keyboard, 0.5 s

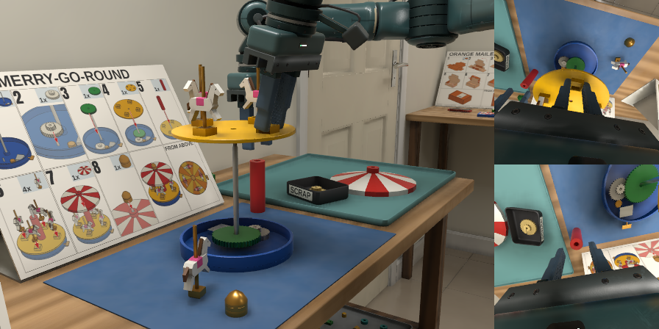R 17 161 913, 1 100 0, -59 0 -81, 46. L 30 95 693, -20 97 15, -61 0 -79, 22. Base. Camera 293, 0 22 98, 100 1 0

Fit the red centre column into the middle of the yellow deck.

R> f30 w2 L> f10 s1 x22
